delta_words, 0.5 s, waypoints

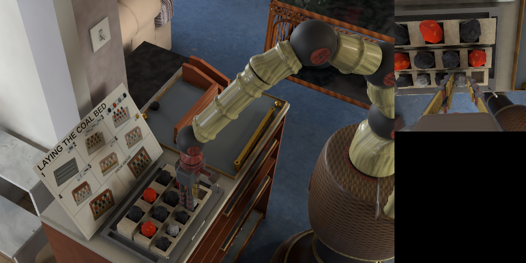R -7 1299 914, 0 100 1, 51 0 86, 32. Base. Camera 1369, 1 73 68, 100 -1 0

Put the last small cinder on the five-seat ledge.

R down 11 near 1 cw 1 close 32 B500500500
